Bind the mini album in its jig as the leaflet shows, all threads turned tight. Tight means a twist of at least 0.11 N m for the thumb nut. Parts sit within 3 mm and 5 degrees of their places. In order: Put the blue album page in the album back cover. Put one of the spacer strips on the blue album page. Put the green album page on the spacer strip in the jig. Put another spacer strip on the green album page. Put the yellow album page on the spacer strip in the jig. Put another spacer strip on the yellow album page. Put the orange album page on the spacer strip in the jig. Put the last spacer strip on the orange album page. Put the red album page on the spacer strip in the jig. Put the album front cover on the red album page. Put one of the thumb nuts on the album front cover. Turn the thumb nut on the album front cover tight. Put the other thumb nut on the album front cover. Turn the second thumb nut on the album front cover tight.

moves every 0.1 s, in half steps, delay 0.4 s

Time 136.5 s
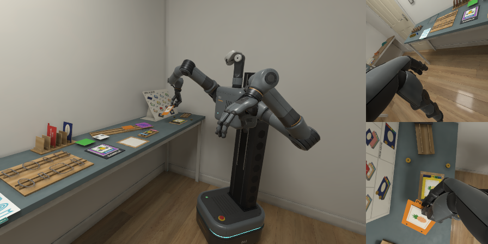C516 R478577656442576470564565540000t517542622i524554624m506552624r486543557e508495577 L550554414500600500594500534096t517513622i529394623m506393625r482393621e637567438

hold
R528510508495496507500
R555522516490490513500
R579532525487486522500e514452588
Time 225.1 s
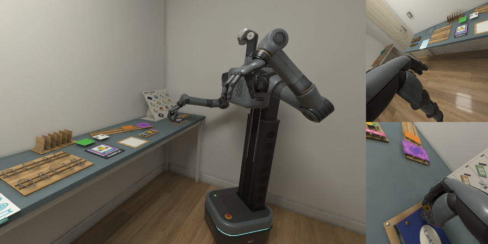C516 R481607651501600499400501508012t516534622i525560624m506563623r487541558e593569654 L555521422499600500597501525096t517513622i529394623m506393625r482393621e643535438

R500502503503590497500t502522491i499492497
R500502503501570499500
R503502503501540499500t501519492i500493497m500490496
Rt501521491m500489495
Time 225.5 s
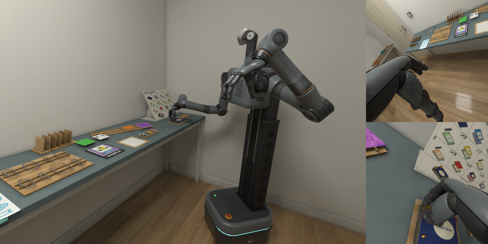C516 R480607651500600499444501583009t519536622i524557623m506564623r486542557e580580630 L554521422499600500597501525096t517513622i529394623m506393625r482393621e643535438

Rt501518493i500494498m500490496
R503502503500502500500t501522491i499492497m500488495
Rt501524490i499491497m500487495e501500507
Rt501526489i499489496m500486494
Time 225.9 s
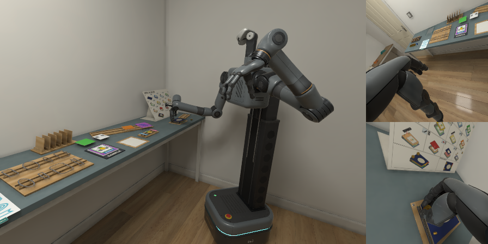C516 R480607651500600500482500598009t518536622i524557623m506564623r486543556e572581624 L554521422499600500597500525096t517513622i529394623m506393625r482393621e643535438

hold
Rt501520493i499492498m500489496
Rt500507498i500498499m500496499
R504500504499494499500t500499500i500501500m500501500
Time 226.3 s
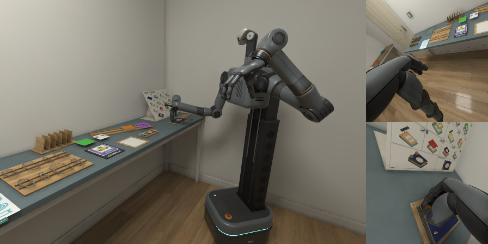C516 R480607651500600500484500599009t518536622i524557623m506564623r486543556e572581624 L554521422499600500597500525096t517513622i529394623m506393625r482393621e643535438

R503500503499472499500i500502500
R504498501500446500500t500499500i500502500m500502500
R506498503500420500500t500499499i500502500m500503500
R506498503499400501500t499498499i500503500m500504500e577482573
